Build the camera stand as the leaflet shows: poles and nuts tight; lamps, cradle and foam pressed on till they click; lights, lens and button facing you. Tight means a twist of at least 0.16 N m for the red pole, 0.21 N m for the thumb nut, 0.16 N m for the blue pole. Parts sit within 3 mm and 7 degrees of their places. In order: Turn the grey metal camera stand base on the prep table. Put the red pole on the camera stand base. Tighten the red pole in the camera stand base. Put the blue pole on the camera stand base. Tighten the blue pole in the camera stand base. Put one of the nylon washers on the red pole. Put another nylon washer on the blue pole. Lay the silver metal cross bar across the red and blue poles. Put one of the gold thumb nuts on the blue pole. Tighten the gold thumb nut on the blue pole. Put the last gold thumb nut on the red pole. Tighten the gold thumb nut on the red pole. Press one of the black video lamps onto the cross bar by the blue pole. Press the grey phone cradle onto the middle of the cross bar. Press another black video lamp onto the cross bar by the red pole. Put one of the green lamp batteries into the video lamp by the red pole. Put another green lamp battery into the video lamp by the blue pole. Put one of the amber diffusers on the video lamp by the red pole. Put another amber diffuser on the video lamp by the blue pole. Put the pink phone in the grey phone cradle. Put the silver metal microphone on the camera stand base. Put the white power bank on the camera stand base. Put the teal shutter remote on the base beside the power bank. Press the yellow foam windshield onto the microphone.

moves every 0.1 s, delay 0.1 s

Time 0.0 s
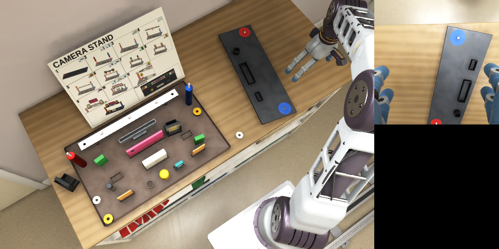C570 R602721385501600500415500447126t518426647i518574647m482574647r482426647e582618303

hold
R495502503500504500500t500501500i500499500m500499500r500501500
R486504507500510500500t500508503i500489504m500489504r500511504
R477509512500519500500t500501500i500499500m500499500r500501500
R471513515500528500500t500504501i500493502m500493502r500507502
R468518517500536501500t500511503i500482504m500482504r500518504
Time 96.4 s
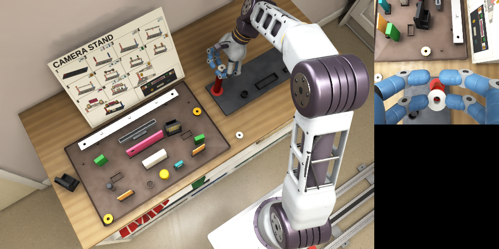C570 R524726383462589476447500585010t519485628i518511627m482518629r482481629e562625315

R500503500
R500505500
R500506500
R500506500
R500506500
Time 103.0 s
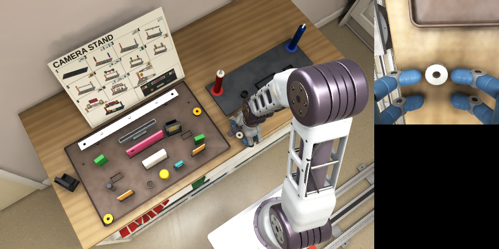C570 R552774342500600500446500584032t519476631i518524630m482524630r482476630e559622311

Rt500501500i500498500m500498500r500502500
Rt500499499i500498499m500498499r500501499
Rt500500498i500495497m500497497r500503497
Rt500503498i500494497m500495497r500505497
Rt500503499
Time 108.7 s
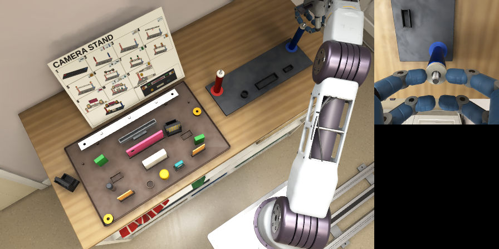C570 R613737438503600497447504585021t519481631i518519630m482510627r482490627e591662349

R500504500
hold
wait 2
Rt500504499i500493500m500502503r500498503
Rt500493509i500506511m500515514r500485514
Rt500473517i500530519m500538522r500461522
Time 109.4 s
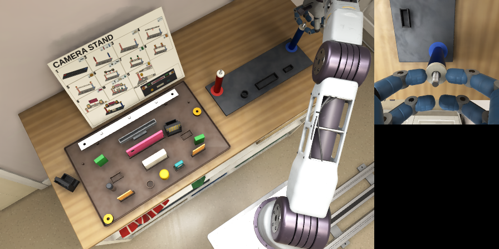C570 R613738438503600497447504585023t519480633i518519633m482513631r482487631e591662349

Rt500451515i500544515m500551517r500449517
Ri500543506m500546506r500454506
Rt500475500m500527499r500473499
Rt500488498i500515498m500516497r500484497
Ri500508499
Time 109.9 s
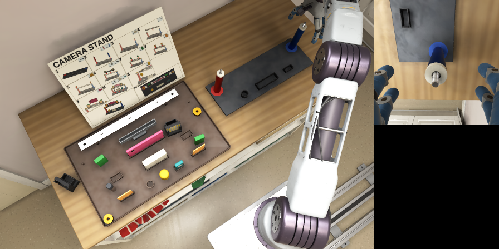C570 R613738438503600497447504585123t519430648i518569648m482569648r482430648e591662349

Ri500505499
Rt500498500
R498497499501500501500t500508500i500497500m500497500r500503500
R494491497502500502500t500512500i500494500m500493500r500507500
R486485492503500502500t500512500i500491500m500490500r500510500
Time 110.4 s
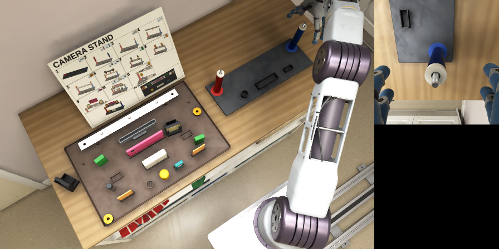C570 R612737438502600498447502585121t519433647i518571647m482570647r482430647e591660347

R470485484t500509500i500490500m500490500r500510500
R455485477t500506500i500490500m500490500r500510500
R443487472t500505500i500489500m500489500r500511500
R438487469t500504500i500490500m500489500r500511500
R434488468t500505500i500490500m500489500r500511500
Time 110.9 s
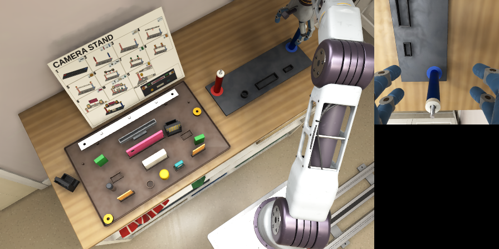C570 R589730426501600500447500585094t519444647i518555647m482554647r482446647e579641335

R434488468t500506500i500490500m500489500r500511500
R435489467t500507500i500489500m500488500r500512500
R435489467t500507500i500489500m500488500r500512500
R435490468t500508500i500489500m500488500r500512500
R435490468t500508500i500489500m500490500r500510500
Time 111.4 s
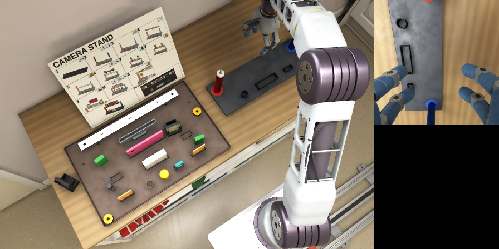C570 R555724410501600501447500584069t519455647i518539647m482537647r482463647e565629321

R435491468t500508500i500495500m500495500r500505500
R435492467t500508500i500495500m500496500r500504500
R435494468t500509500i500496500
R435498468t500505500
R435507468
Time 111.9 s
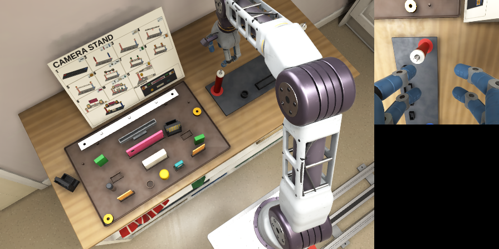C570 R522721393501600501447500585048t519467647i518531647m482530647r482470647e552624311

R436514468t500503500
R437520469499499501500
R438523469
R439525469
R439525469
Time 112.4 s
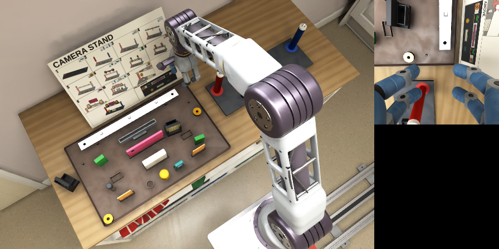C570 R489731377501600500446501584044t519470647i518530647m482530647r482470647e537627307

R438526470
R438526469
R439526469
R441526470
R445526473
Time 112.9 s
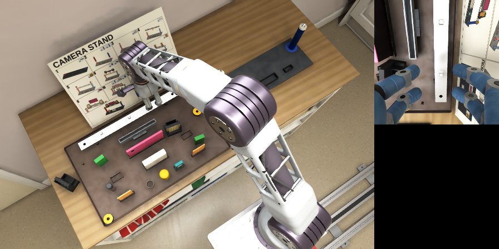C570 R458744362501600500446500584044t519470647i518530647m482530647r482470647e518636306

R455525478
R470523485
R484518492
R494510497
R499503500500500501500
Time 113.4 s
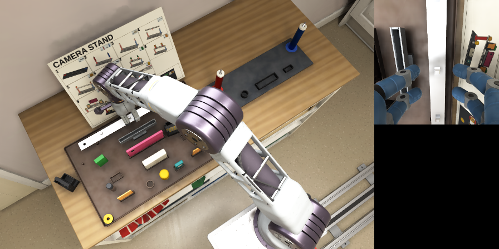C570 R443754355501600500446500584044t519470647i518530647m482530647r482470647e508644305

hold
hold
R501507500
R502515501500501500500
R502522501
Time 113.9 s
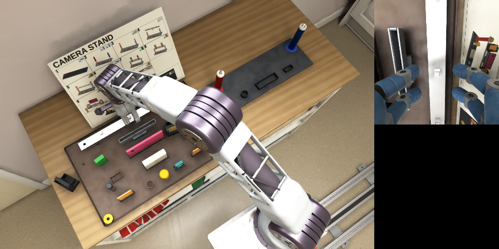C570 R444757355500600500446500584044t519470647i518530647m482530647r482470647e508645306

R502524501
R501522501
R501516500
R500509500
hold
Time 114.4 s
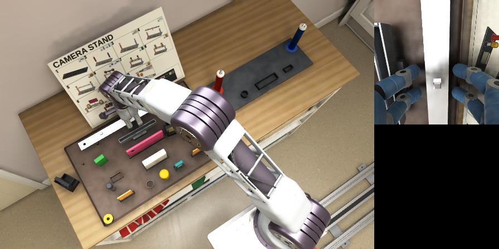C570 R444766355500600500447500585044t519470647i518530647m482530647r482470647e505649308

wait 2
Rt500505500i500496500m500496500r500504500
Rt500506500i500494500m500493500r500507500
Rt500507500m500495500r500505500
Rt500507500i500494500m500495500r500505500
Ri500494500m500495500r500505500
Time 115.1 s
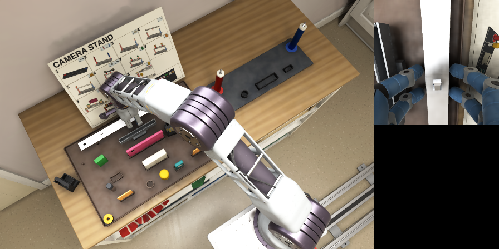C570 R444766355500600500447500585032t519477647i518525647m482525647r482475647e505649308

Rt500507497i500489497m500489497r500511497
Rt500516493i500477490m500477491r500522491
Rt500519491i500472487m500473488r500526488
R501495500t500516493i500476490m500477490r500522491
R502487501m500477491
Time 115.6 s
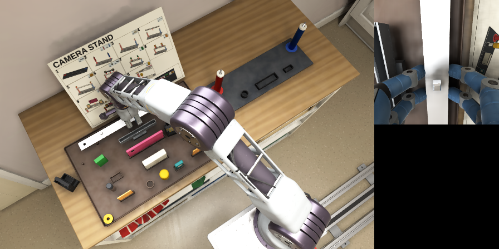C570 R444767355500600500447500585026t519480646i518522646m482522646r482479646e505649308

R509478504t500517493i500475490m500476490r500523491
R520472510t500519492i500473488m500474489r500525489
R534466516m500473488
R544461520
R550460522
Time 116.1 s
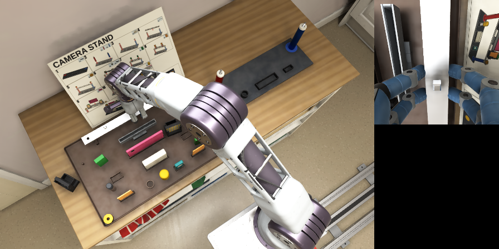C570 R455754360500600500447500585026t519480646i518522646m482521646r482479646e516638307

R552461523
R553462524
R553462524
R553463524
R554464524
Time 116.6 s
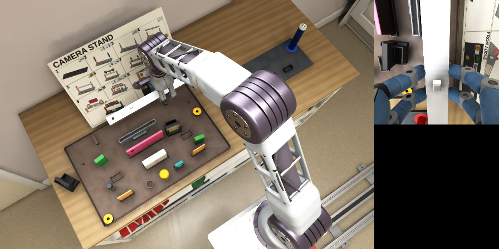C570 R482734372500600500447500585026t519480646i518522646m482521646r482479646e535627306

R555468525
R557472526
R558476527
R560480527
R561485528
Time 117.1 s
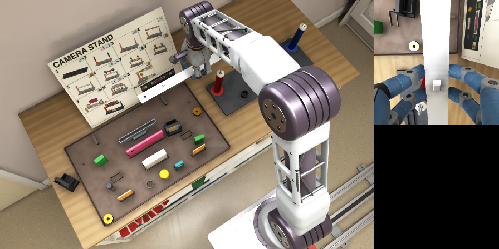C570 R511720385500600500447500585026t519480646i518522646m482521646r482479646e550622306

R562491528
R562496528
R562500528
R562502528
R562504528
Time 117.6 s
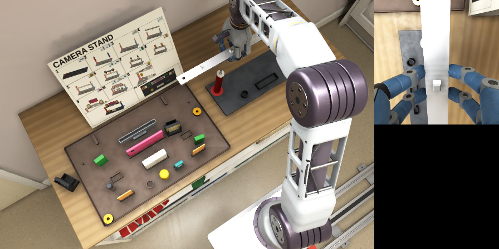C570 R543717399500600500447500585026t519480646i518522646m482521646r482479646e562623313

R558505526
R551506523
R537509517
R522513510
R509512504
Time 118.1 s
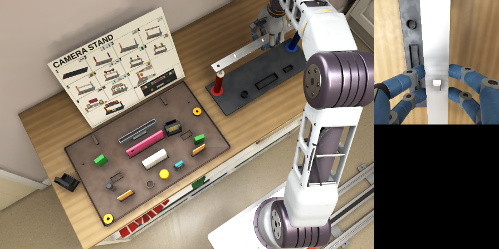C570 R568721410500600499447501585026t519480646i518522646m482521646r482479646e571628321

hold
hold
R500498500501500500500
R500499500
hold
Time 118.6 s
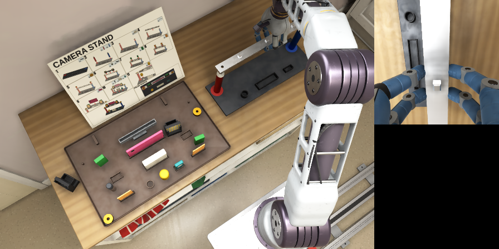C570 R570724411500600500447500585026t519480646i518522646m482521646r482479646e571629322

hold
R499500500
R498501500500501500500
R498502500
R499503500
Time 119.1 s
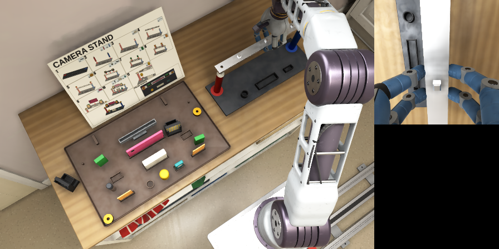C570 R569725411500600500447500585026t519480646i518522646m482521646r482479646e571629322

R500504500
R500505500
R500505500
R500505500
R500504500
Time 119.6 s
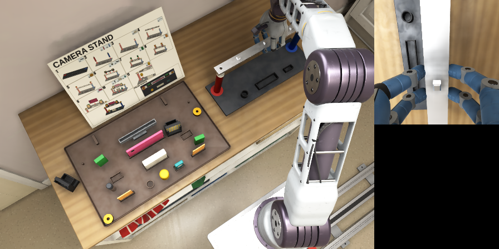C570 R569728411500600500447500585026t519480646i518522646m482521646r482479646e571630323

R500504500
R500505500
R500506500
R500505499
R500504499i500472487m500473488r500526489
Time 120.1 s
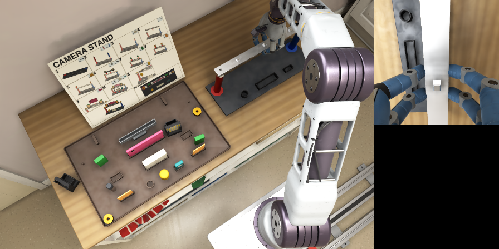C570 R569731411500600500447500585026t519480646i518521646m482521646r482479646e571630324

R500505500
R500505500
R500504500
hold
hold
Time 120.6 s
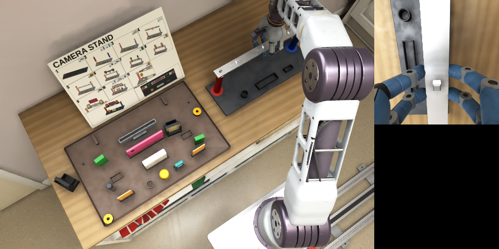C570 R569733411500600500447500585026t519480646i518521646m482521646r482479646e571631325

hold
R500500500t500510497i500485495m500485495r500514495
Rt500501500i500499500m500499500r500501500
Rt500499500i500501500m500501500r500499500
hold
Rt500499500i500500499m500500499r500499500
Ri500501500m500501500
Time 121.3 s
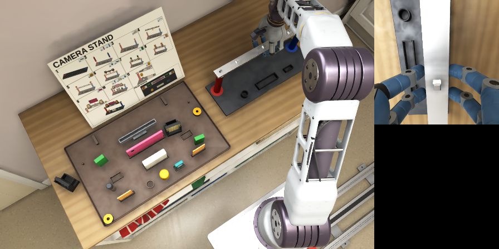C570 R569733411500600500447500585031t519477647i518524646m482524646r482477646e571631325

Rt500495500i500504500m500504500r500496500
Rt500493499i500505500m500506500r500494500
Rt500495500m500504500r500495500
hold
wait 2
R500491500
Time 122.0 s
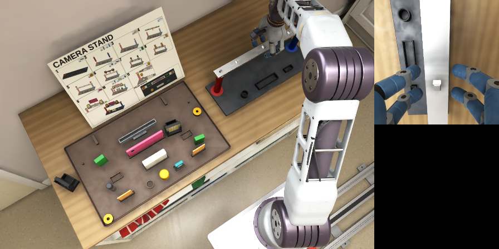C570 R569733411500600500447500585042t519471647i518529646m482529646r482471646e571631325

R499482499
R495475496500498500500
R489475492500494500500
R483479487500484500500
R478485483500473500500
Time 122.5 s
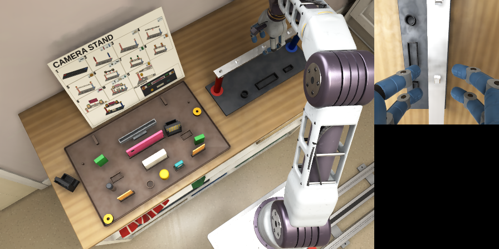C570 R565722408500600501439500579042t519471647i518529646m482529646r482471646e569627319

R474489480499465500500
R472490479500461500500
R472493478500460500500
R472493478500460500500
R472495479500460500500
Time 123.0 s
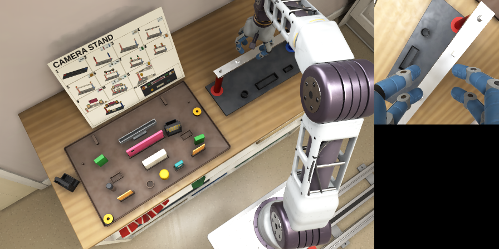C570 R551718397500600500403500524042t519471647i518529646m482529646r482471646e564621309

R472496479500459500500
R473498479500459500500
R473499479500460500500
R473500479500460500500
R472500479500459500500
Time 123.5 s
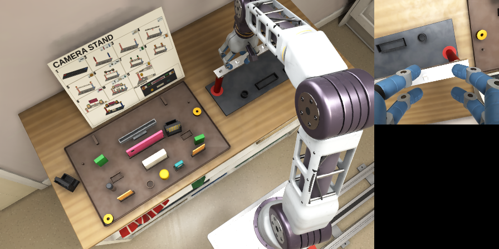C570 R537717386500600501411500453042t519471647i518529646m482529646r482471646e560618302

R472502479500459500500
R473504479500460500500
R473507479500460500500
R473512479499460500500
R472520479500460500500
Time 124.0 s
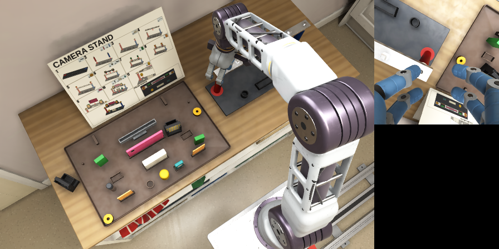C570 R523720375500600500465500406042t519471647i518529646m482529646r482471646e556616297

R472530479500460500500
R473543478500462500500
R474554479500466500500
R475557481500476501500
R478554483500486501500
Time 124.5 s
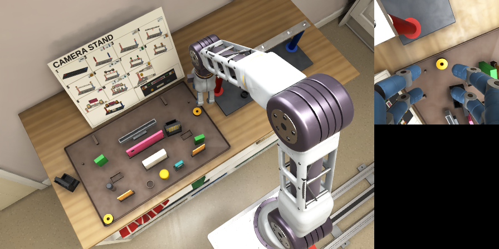C570 R509742365501600500525500403042t519471647i518529646m482529646r482471646e546620301

R486543489
R492530493
R497515498500500500500
R499506499
hold
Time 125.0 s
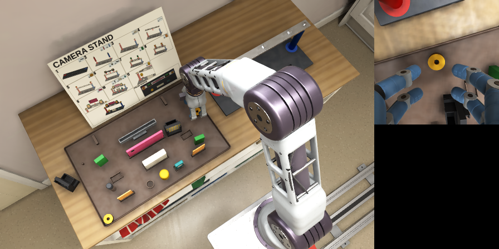C570 R504756362500600500530500405042t519471647i518529646m482529646r482471646e540625307

hold
R499506500
R497514499
R497522499
R498525499
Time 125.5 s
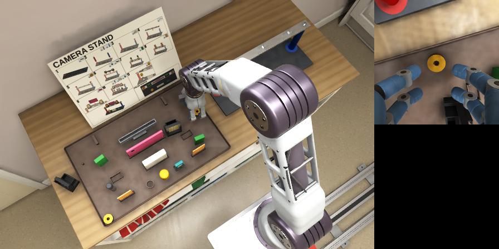C570 R504761361500600500530500405042t519471647i518529646m482529646r482471646e538627309

R499522499
R499516499
R500508500
R500504500
hold
